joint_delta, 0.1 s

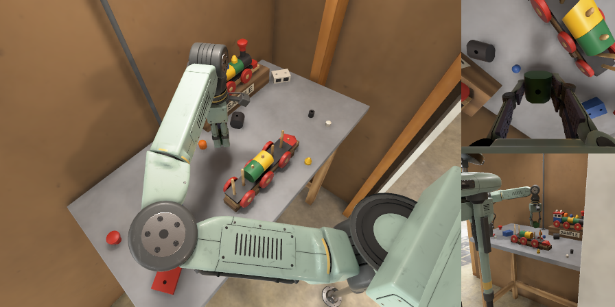R joints -49 107 75 106 71 99 71, 679 -60 123, 1 1 -100, -73 68 0, 46. Torso joints 613. Base. Camera 303 227 667, 46 -38 -81, -72 -69 -9

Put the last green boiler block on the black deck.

R496546473564431481257490 B500500500
